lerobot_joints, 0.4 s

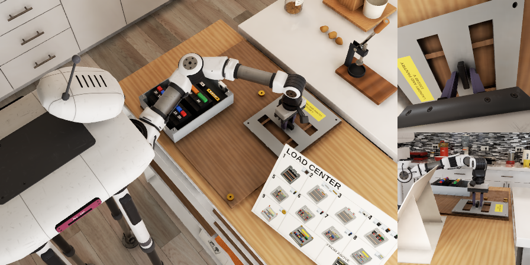R joints -20 106 90 82 75 92 28, 776 -214 38, 0 0 -100, -100 1 0, 28. Torso joints 542. Base. Camera -8 -806 1476, 30 45 -84, 78 -62 -6
{"j1.pos": -20.2, "j2.pos": 105.7, "j3.pos": 90.0, "j4.pos": 82.1, "j5.pos": 74.8, "j6.pos": 92.1, "j7.pos": 28.3, "grip.pos": 26, "t1.pos": 541.5, "forward.pos": 0.0, "left.pos": 0.0, "turn_left.pos": 0.0}

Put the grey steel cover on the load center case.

{"j1.pos": -20.0, "j2.pos": 105.6, "j3.pos": 90.1, "j4.pos": 81.8, "j5.pos": 74.7, "j6.pos": 92.4, "j7.pos": 28.4, "grip.pos": 0, "t1.pos": 541.5, "forward.pos": 0.1, "left.pos": 0.0, "turn_left.pos": 0.0}
